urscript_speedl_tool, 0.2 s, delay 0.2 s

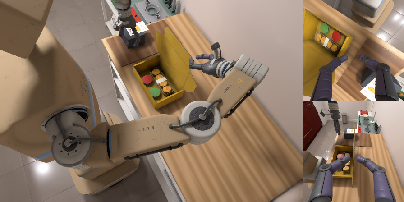R 210 626 498, -41 58 71, 87 1 49, 14, tips 0 -16 145, 0 15 145. L -55 775 698, 16 95 -25, -86 26 45, 28, tips 0 22 146, 0 -22 147. Base. Camera 936, 5 90 44, 100 -6 0

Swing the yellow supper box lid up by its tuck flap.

speedl(in_tool([0.001, -0.003, 0.043, -0.03, 0.00, -0.04]), a=5) # right
rq_move(239) # right
set_thumb([0.000, 0.008, 0.004]) # right
set_index([0.000, 0.004, 0.014]) # right
speedl(in_tool([-0.098, -0.018, -0.053, 0.66, 0.37, -0.66]), a=5) # left
rq_move(198) # left
set_thumb([0.000, 0.000, 0.000]) # left
set_index([0.000, 0.000, 0.000]) # left
set_base([0.000, 0.000, 0.00])
